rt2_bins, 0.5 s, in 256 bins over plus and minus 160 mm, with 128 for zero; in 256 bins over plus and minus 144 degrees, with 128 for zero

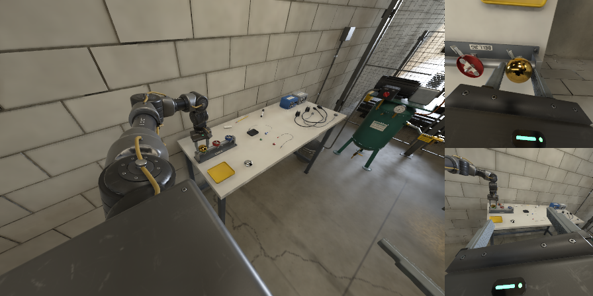R 414 -43 406, 31 95 -7, 88 -26 40, 110. L 392 680 83, 0 0 -100, -99 17 0, 54. Camera 99 68 661, 44 61 -66, 81 -58 0

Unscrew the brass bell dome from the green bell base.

0 128 128 128 128 128 128 0 128 128 128 128 128 106 95
